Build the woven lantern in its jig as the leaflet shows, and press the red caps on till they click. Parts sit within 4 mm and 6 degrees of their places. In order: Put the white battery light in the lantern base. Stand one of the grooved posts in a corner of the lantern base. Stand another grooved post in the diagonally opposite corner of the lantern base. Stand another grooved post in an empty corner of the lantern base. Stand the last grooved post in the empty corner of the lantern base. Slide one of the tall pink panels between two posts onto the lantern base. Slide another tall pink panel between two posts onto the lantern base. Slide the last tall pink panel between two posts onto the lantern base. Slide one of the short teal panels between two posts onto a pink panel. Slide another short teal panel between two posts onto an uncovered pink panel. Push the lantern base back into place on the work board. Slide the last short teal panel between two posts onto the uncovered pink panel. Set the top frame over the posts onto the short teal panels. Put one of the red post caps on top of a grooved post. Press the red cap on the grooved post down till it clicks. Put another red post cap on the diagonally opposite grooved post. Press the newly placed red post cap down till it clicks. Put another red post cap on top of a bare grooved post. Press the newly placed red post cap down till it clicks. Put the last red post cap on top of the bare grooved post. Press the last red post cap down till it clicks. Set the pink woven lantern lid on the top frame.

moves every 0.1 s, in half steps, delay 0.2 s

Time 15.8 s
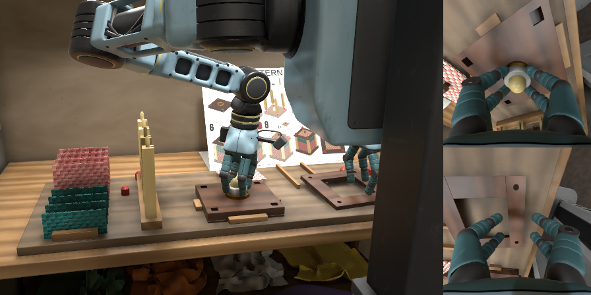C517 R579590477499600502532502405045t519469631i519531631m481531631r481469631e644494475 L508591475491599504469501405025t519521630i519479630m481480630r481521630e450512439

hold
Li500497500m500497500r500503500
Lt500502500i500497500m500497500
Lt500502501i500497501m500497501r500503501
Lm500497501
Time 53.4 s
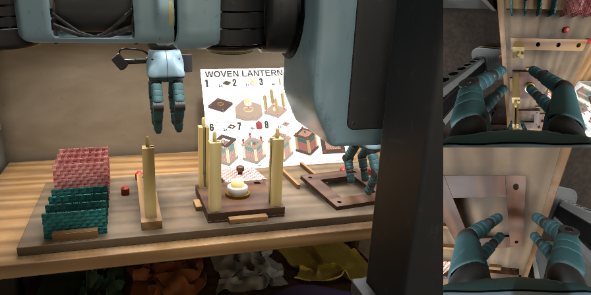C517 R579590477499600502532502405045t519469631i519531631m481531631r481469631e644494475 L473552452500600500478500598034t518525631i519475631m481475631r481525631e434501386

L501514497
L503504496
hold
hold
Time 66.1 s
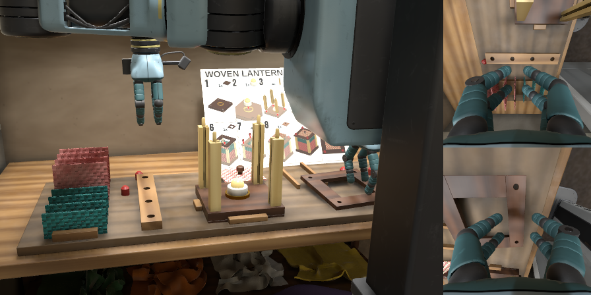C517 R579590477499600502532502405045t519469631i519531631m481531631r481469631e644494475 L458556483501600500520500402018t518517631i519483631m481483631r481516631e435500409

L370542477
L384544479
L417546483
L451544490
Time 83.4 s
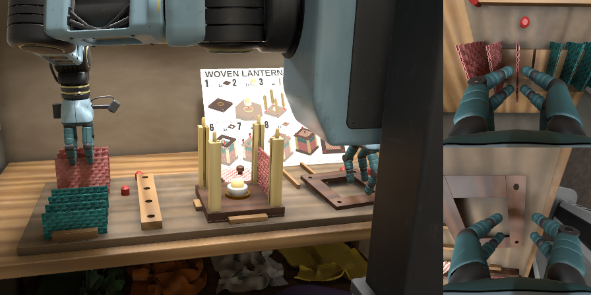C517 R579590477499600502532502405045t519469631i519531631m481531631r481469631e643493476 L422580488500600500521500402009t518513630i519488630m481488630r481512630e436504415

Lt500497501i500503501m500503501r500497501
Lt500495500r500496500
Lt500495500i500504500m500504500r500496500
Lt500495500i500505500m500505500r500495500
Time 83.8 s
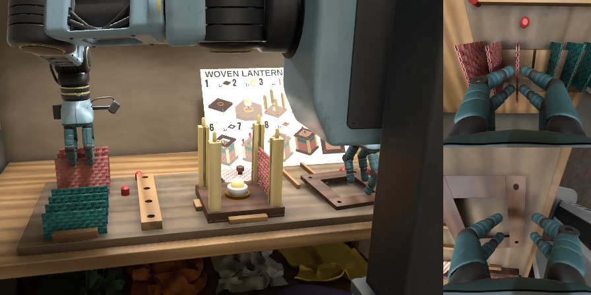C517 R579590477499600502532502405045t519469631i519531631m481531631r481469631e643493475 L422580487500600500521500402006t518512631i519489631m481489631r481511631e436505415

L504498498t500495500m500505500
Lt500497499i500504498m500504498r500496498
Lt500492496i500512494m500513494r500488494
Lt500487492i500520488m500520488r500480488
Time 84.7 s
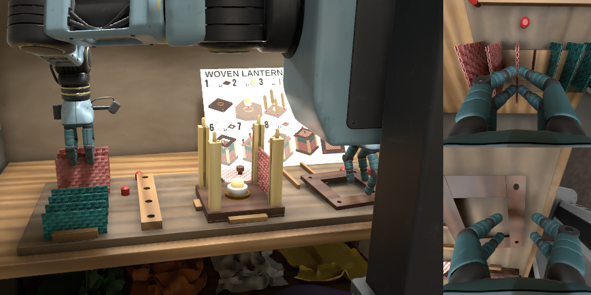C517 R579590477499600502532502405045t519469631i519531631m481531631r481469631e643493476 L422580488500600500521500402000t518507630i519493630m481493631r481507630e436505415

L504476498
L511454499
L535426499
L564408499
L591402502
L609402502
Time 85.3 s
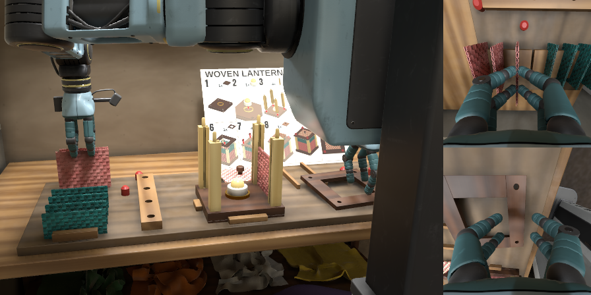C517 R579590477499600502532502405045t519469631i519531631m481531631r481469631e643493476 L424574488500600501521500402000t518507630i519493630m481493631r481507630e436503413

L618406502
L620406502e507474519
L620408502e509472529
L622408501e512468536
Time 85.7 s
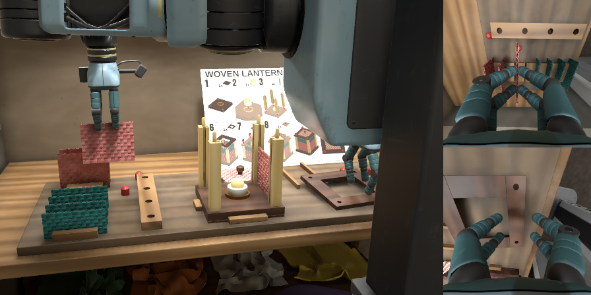C517 R579590477499600502532502405045t519469631i519531631m481531631r481469631e643493476 L440558488500600501521501402000t518507630i519493630m481493631r481507630e435500411

L624410502
L626412501
L631420501
L636432503
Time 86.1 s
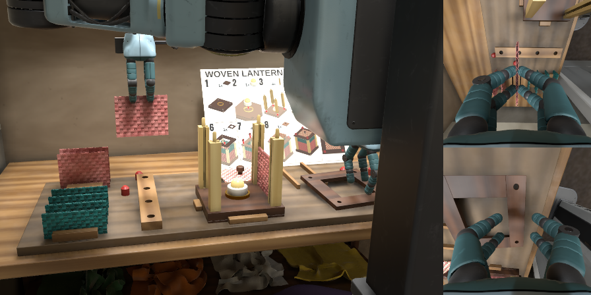C517 R579590477499600502532502405045t519469631i519531631m481531631r481469631e643493476 L459543489500600501521501402000t518507630i519493630m481493631r481507630e437495415

L644450501497500499500e540468572
L647466502e548466575
L642484502
L631496501
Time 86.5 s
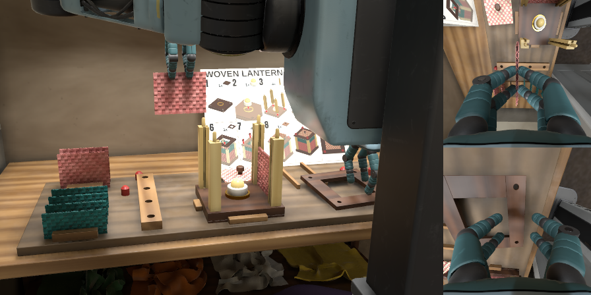C517 R579590477499600502532502405045t519469631i519531631m481531631r481469631e643493476 L481532490500600500521500402000t518507630i519493630m481493631r481507630e442490425

L597516499
L561530498
L528528498
hold
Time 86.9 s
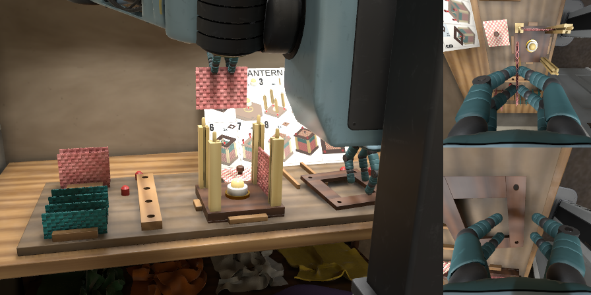C517 R579590477499600502532502405045t519469631i519531631m481531631r481469631e644494475 L502530490499600500521500402000t518507630i519493630m481493631r481507630e449487436

hold
hold
hold
hold
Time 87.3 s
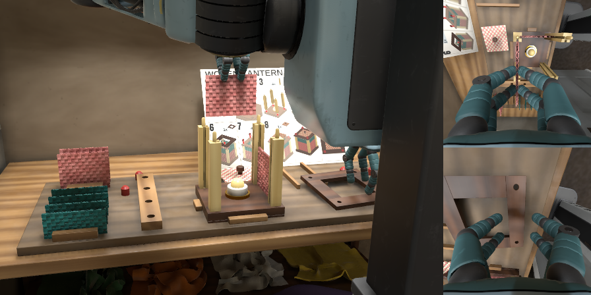C517 R579590477499600502532502405045t519469631i519531631m481531631r481469631e644494475 L505534490500600499521499402000t518507630i519493630m481493631r481507630e450488438

hold
hold
hold
L501500497
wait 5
L499500498t500488494m500521488
L499504498
L500508500
L502512499
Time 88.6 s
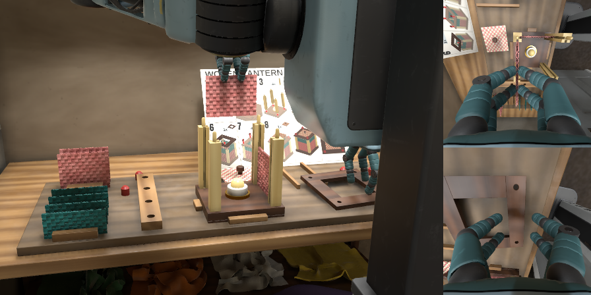C517 R579590477499600502532502405045t519469631i519531631m481531631r481469631e644494475 L505534490500600499521499402000t518507630i519493630m481493631r481507630e450488438

L502512499501502502500
L501512497
L501512497
L501512497
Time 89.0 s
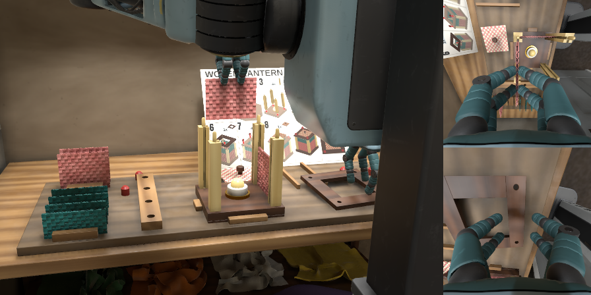C517 R579590477499600502532502405045t519469631i519531631m481531631r481469631e644494475 L505536491500600500521500402000t518507630i519493630m481493631r481507630e450489438

L499512498
L499512498
L501512497
L501512497
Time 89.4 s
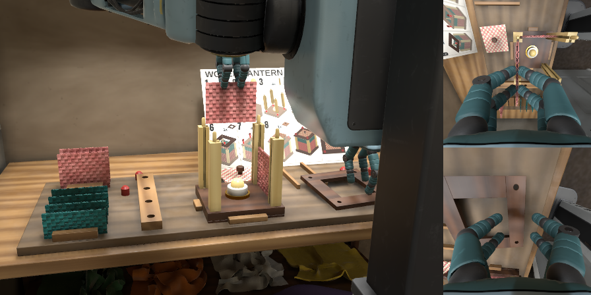C517 R579590477499600502532502405045t519469631i519531631m481531631r481469631e644494475 L505538491499600500520500402000t518507630i519493630m481493631r481507630e450489438

hold
L501504497
hold
hold
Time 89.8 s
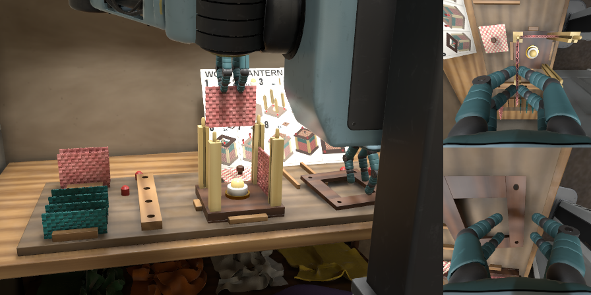C517 R579590477499600502532502405045t519469631i519531631m481531631r481469631e644494475 L505540491499600500520500402000t518507630i519493630m481493631r481507630e450490438

hold
L501516497502500499500
L503534496504500498500
L502554495e495518498
L502568495504500498500e495520498
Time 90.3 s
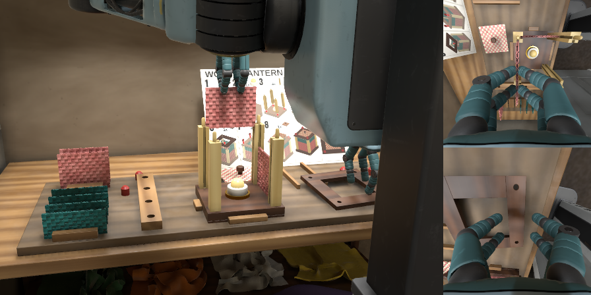C517 R579590477499600502532502405045t519469631i519531631m481531631r481469631e644494475 L505541491500600500520500402000t518507630i519493630m481493631r481507630e450491438

L501578497
L501588497
L501592497
L501594497
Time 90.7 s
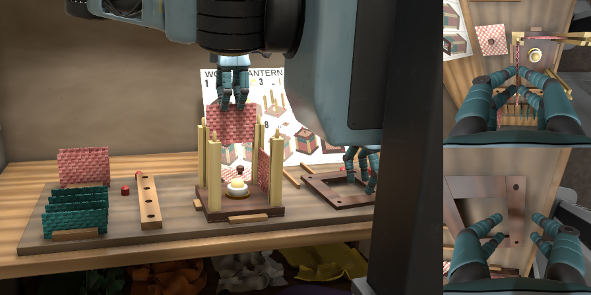C517 R579590477499600502532502405045t519469631i519531631m481531631r481469631e644493475 L505552490500600502520502402000t518507630i519493630m481493631r481507630e449494438

L501584497
L501572497
L500552496
L501534497
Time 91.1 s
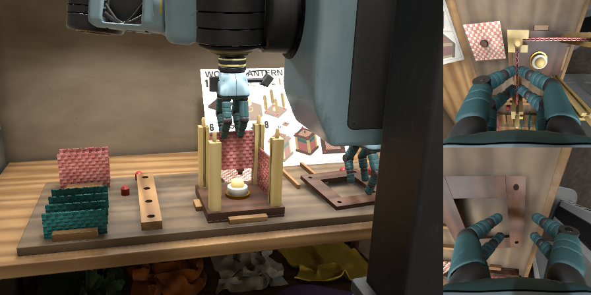C517 R579590477499600502532502405045t519469631i519531631m481531631r481469631e643493475 L505567491500600502520502402000t518507630i519493630m481493631r481507630e449500439

L501518497
Le501498502
hold
hold
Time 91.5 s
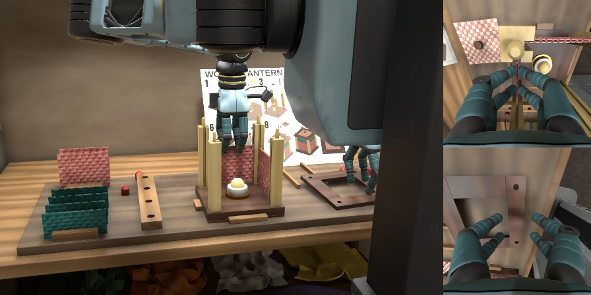C517 R579590477499600502532502405045t519469631i519531631m481531631r481469631e644493475 L505574490500600502520502402000t518507630i519493630m481493631r481507630e450503439

hold
hold
Lt500494497i500511494m500511494r500490495
Lt500501500i500500501m500499500r500499500
Lt500502500i500498500m500498500r500502500
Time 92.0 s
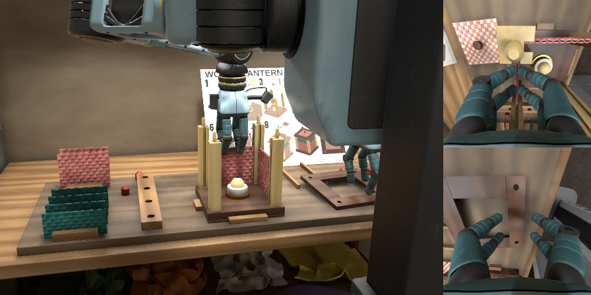C517 R579590477499600502532502405045t519469631i519531631m481531631r481469631e643493476 L505575490500600502520502402000t518507630i519493630m481493631r481507630e450502439

Lt500504500i500496500m500496500r500504500
Lt500506500i500494500m500494500r500506500
Lt500506500i500493500m500493500r500507500
Li500495500m500495500r500505500
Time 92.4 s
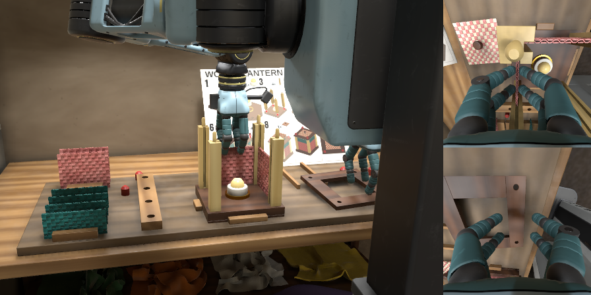C517 R579590477499600502532502405045t519469631i519531631m481531631r481469631e643493476 L505575490500600502520502402004t518511630i519490631m481490631r481510631e450502439

Lm500498500
hold
hold
L499476498
L497450499t500501500i500499500m500498500r500501500
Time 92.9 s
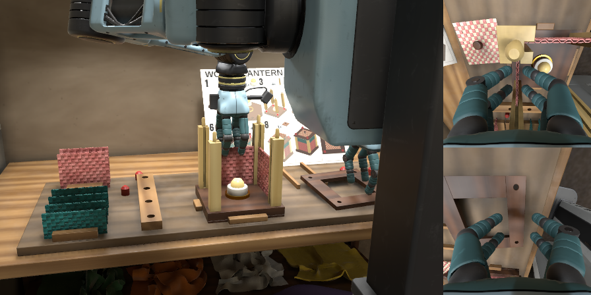C517 R579590477499600502532502405045t519469631i519531631m481531631r481469631e643493475 L505575490500600502520502402015t518516631i519484631m481484631r481516631e450502439

L488412499
L476388500
L456382501i500499500e483458473
L439394502e480464467
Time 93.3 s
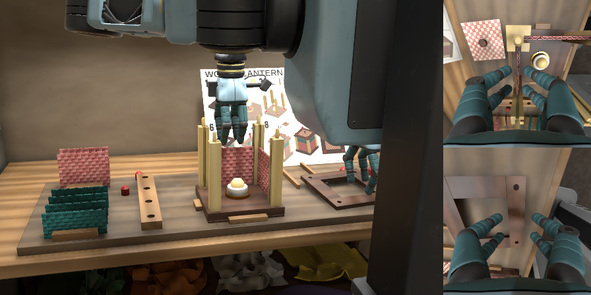C517 R579590477499600502532502405045t519469631i519531631m481531631r481469631e643493475 L504566491500600502520502402016t518517631i519484631m481483631r481516631e449500438

L428428502e479476465
L425460504
L411486504498498501500
L394500505
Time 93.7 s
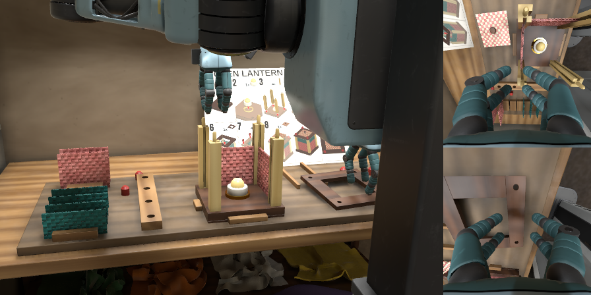C517 R579590477499600502532502405045t519469631i519531631m481531631r481469631e643493475 L494550491501600502520502402017t518517631i519483631m481483631r481517631e445494432

L377514506
L364526506498500501500
L356536508
L354540508
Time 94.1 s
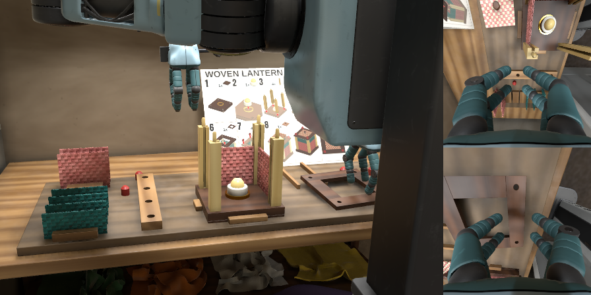C517 R579590477499600502532502405045t519469631i519531631m481531631r481469631e644493475 L477550493501600501521501402017t518517631i519483631m481483631r481517631e441496425

L354542508499500503500e492510477
L353542507e496506491
L354542508
L356542508499500503500
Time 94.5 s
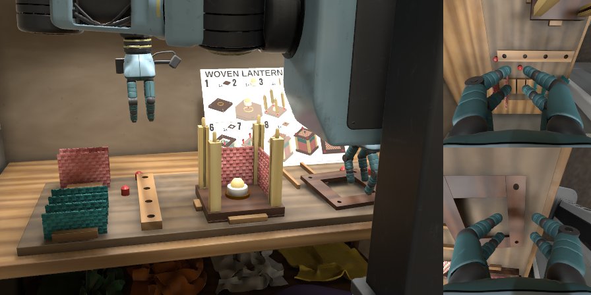C517 R579590477499600502532502405045t519469631i519531631m481531631r481469631e644493475 L452557494502600500521500402017t518517631i519483631m481483631r481517631e438499419

L364544506
L377544506
L411546504
L448546502
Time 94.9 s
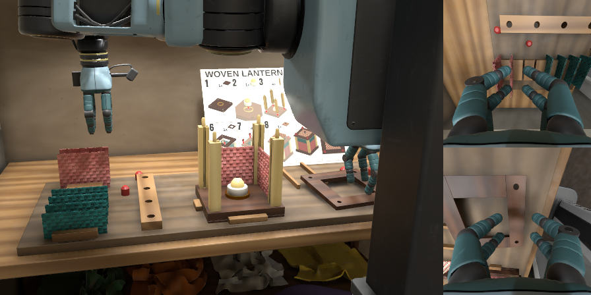C517 R579590477499600502532503405045t519469631i519531631m481531631r481469631e644493475 L429564496502600499521499402017t518517631i519483631m481483631r481517631e438500420

L478532501
hold
L502504499
hold
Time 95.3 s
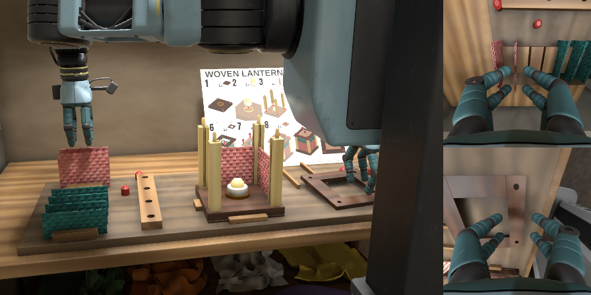C517 R579590477499600502532502405045t519469631i519531631m481531631r481469631e644493475 L419571496501600499521499402017t518517631i519483631m481483631r481517631e440503424

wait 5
L504496498
hold
hold
L504498498
hold
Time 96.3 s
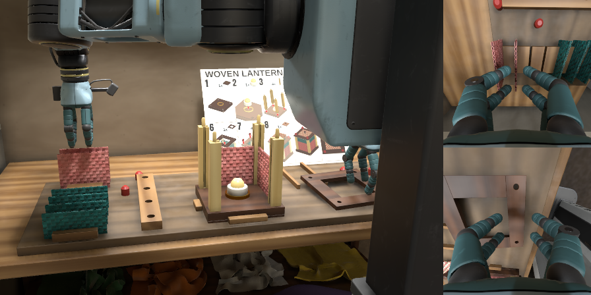C517 R579590477499600502532502405045t519469631i519531631m481531631r481469631e644493475 L419572497500600500521500402017t518517631i519483631m481483631r481517631e440504424

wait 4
L504518500
L505536502m500501500
L504546503t500497499i500506498m500506498r500495498
L503542501t500498500i500502500m500503500r500498500
L502528499501500502500t500496499i500508498m500507498r500493498
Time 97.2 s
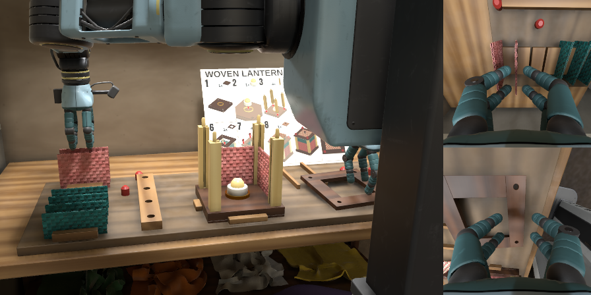C517 R579590477499600502532502405045t519469631i519531631m481531631r481469631e644493475 L420574497501600500521500402017t518517631i519483631m481483631r481517631e440504424

Lt500491497i500514495m500514495r500486495
L503504496t500499500i500502500m500502500r500498500
Lt500496499i500506498m500507498r500494498
Lt500494498i500510495m500511495r500489495
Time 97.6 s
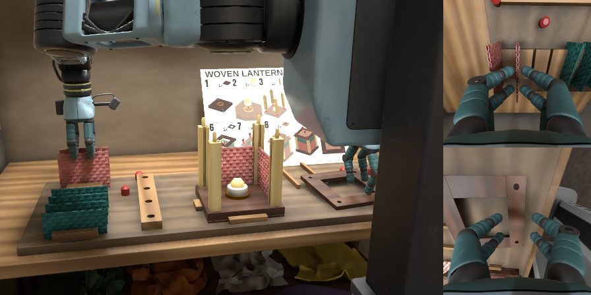C517 R579590477499600502532502405045t519469631i519531631m481531631r481469631e644493475 L420580497500600500521500402006t518512629i519490629m481490629r481510629e441507426

Lt500489496i500516492m500517492r500484492
Lt500491496
Li500513493
Lm500514492
